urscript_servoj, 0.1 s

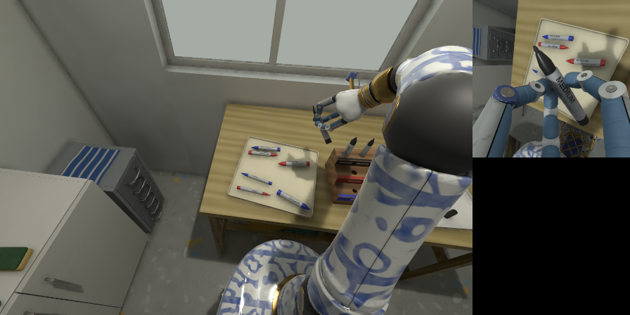R joints 2 18 -22 99 45 67 73, 545 -30 293, 29 48 -83, -33 -76 -56, 12, tips 0 -8 146, 22 14 147, -7 3 146. Torso joints 533. Base. Camera 14 161 751, 61 8 -79, 13 -99 0
servoj([0.0398, 0.3066, -0.3804, 1.7234, 0.7811, 1.1667, 1.2692])
rq_move(234)
set_thumb([0.000, -0.008, 0.146])
set_index([0.022, 0.014, 0.147])
set_middle([-0.007, 0.003, 0.146])
set_torso([0.533])
set_base([0.000, 0.000, 0.0000])

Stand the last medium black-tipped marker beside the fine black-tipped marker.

servoj([0.1698, 0.3232, -0.3888, 1.7696, 0.9530, 1.1799, 1.1087])
rq_move(255)
set_thumb([0.000, -0.005, 0.145])
set_index([0.016, 0.010, 0.145])
set_middle([-0.002, 0.002, 0.143])
set_base([0.000, 0.000, 0.0003])
